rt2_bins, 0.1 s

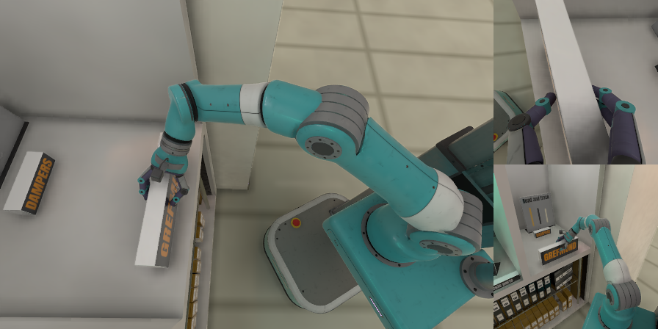R 512 -316 84, 58 36 -73, 71 -66 24, 42, tips 0 -34 122, 10 22 123, -10 22 123. Camera 441 -92 641, -23 -34 -91, -89 46 6

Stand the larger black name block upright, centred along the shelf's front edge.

0 128 128 128 128 128 128 104 128 122 128 128 135 128 128 135 128
